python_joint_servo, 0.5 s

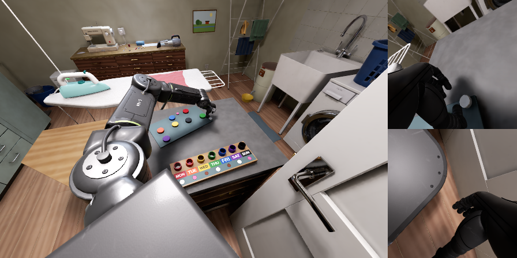R joints 1 15 -110 22 -34 -18 141, 41 -261 355, -49 -8 -87, 87 -2 -49, 81, tips 13 -10 103, 18 89 104, 3 90 105, -11 90 102, -24 88 86. L joints 86 61 -115 71 72 -29 39, 603 458 819, 0 0 -100, -98 -20 0, 18, tips 14 -18 90, 14 -61 91, 5 -36 62, -9 -34 55, -18 -33 50. Torso joints 692. Base. Head 48 47. Camera 105 61 1362, 46 51 -73, 74 -67 0
right.servo_j([0.017, 0.258, -1.916, 0.393, -0.594, -0.319, 2.464])
right.gripper.move(0.081)
right.move_thumb(0.013, -0.010, 0.103)
right.move_index(0.018, 0.089, 0.104)
right.move_middle(0.003, 0.090, 0.105)
right.move_ring(-0.011, 0.090, 0.102)
right.move_little(-0.024, 0.088, 0.086)
left.servo_j([1.495, 1.058, -2.000, 1.245, 1.257, -0.513, 0.686])
left.gripper.move(0.018)
left.move_thumb(0.014, -0.018, 0.090)
left.move_index(0.014, -0.061, 0.091)
left.move_middle(0.005, -0.036, 0.062)
left.move_ring(-0.009, -0.034, 0.055)
left.move_little(-0.018, -0.033, 0.050)
torso.move(0.692)
base.move(0.000, 0.000, 0.000)
head.move(0.840, 0.817)

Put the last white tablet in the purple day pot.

right.servo_j([0.017, 0.258, -1.915, 0.392, -0.595, -0.318, 2.465])
left.servo_j([1.420, 1.017, -1.996, 1.190, 1.227, -0.452, 0.726])
left.move_middle(0.005, -0.037, 0.062)
